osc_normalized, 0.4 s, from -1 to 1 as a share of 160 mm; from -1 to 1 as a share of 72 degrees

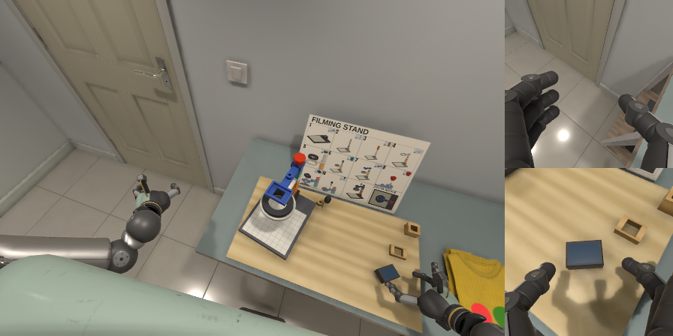R 388 -386 852, 60 34 -72, 51 -86 2, 78, tips 0 -49 145, 23 101 130, 0 46 147, -23 103 129. L 449 417 956, 72 39 -57, 48 -88 1, 69, tips 0 44 145, 23 -43 147, 0 -43 147, -23 -43 146. Base. Camera 124 18 1632, 58 15 -80, 25 -97 0

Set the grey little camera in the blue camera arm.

[0.015, 0.012, -0.017, 0.000, 0.000, 0.000, -0.24, 0.000, 0.000, 0.000, 0.000, 0.000, 0.000, 0.000, 0.000, 0.000, 0.000, 0.000, 0.000, -0.003, 0.001, 0.001, 0.000, 0.000, 0.000, -0.11, 0.000, 0.000, 0.000, 0.000, 0.000, 0.000, 0.000, 0.000, 0.000, 0.000, 0.000, 0.000, 0.000, 0.000, 0.000]
